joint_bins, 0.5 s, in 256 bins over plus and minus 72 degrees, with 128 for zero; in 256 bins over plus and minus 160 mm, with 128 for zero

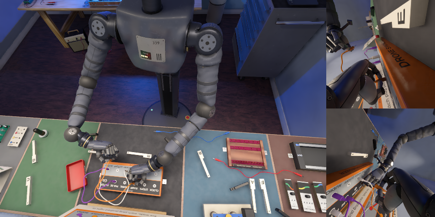R joints 26 28 -25 82 97 -67 -145, 574 -100 155, 68 56 -47, -64 77 0, 0, tips 18 35 107, 19 55 108, 7 45 62, -10 43 56, -22 42 51. L joints 25 13 -40 68 83 -19 -130, 643 14 60, 88 -12 -45, 9 99 -9, 0, tips 15 -36 106, 18 -56 109, 6 -45 62, -10 -43 56, -22 -41 51. Torso joints 844. Base. Camera 621 221 944, -43 -17 -88, -26 96 -6

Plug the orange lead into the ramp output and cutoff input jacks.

128 128 128 129 128 128 128 0 128 128 128 128 128 128 128 128 128 128 128 128 128 128 128 131 131 123 133 105 128 154 0 128 128 128 128 128 128 128 128 128 128 128 128 128 128 128 128 128 128 128
